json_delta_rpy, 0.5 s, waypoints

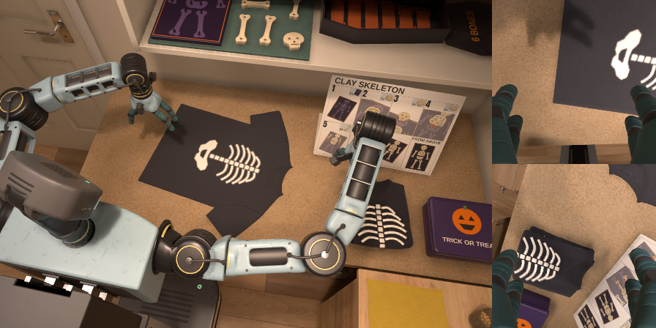R 400 -589 262, 0 0 -100, 86 50 0, 112, tips 19 -66 131, 19 66 131, -19 66 131, -19 -66 131. L 490 30 224, 0 0 -100, 0 -100 0, 112, tips 19 66 131, 19 -66 131, -19 -66 131, -19 66 131. Base. Camera -107 -388 1164, 47 9 -88, 19 -98 0

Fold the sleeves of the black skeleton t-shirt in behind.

{"right": {"position": {"x": -1.1, "y": 14.5, "z": -12.9}, "rotation": {"roll": 0.1, "pitch": 0.0, "yaw": 8.3}, "grip": 0.79, "thumb": {"thumb_x": 0.0, "thumb_y": 15.2, "thumb_z": -0.2}, "index": {"index_x": 0.0, "index_y": -14.6, "index_z": -0.2}, "middle": {"middle_x": 0.0, "middle_y": -14.6, "middle_z": -0.2}, "ring": {"ring_x": 0.0, "ring_y": 14.6, "ring_z": -0.2}}, "left": {"position": {"x": -2.6, "y": 1.2, "z": -11.1}, "rotation": {"roll": 0.1, "pitch": 0.1, "yaw": 4.6}, "grip": 0.78, "thumb": {"thumb_x": 0.0, "thumb_y": -15.8, "thumb_z": 0.3}, "index": {"index_x": 0.0, "index_y": 15.2, "index_z": 0.3}, "middle": {"middle_x": 0.0, "middle_y": 15.2, "middle_z": 0.3}, "ring": {"ring_x": 0.0, "ring_y": -15.2, "ring_z": 0.3}}}
